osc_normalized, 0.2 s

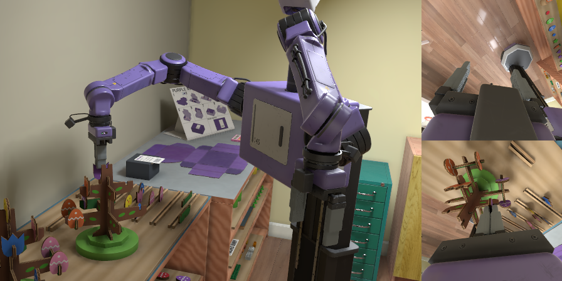R 534 -304 1036, -1 5 -100, 3 -100 -5, 6. L 333 483 1149, 0 0 -100, 0 -100 0, 94. Base. Camera 922 1194 1560, -44 -86 -27, -90 44 6

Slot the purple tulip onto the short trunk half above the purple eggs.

[0.003, 0.005, -0.041, 0.000, 0.000, 0.000, 0.99, 0.000, 0.000, 0.000, 0.000, 0.000, 0.000, -1.00, 0.000, 0.000, 0.000]
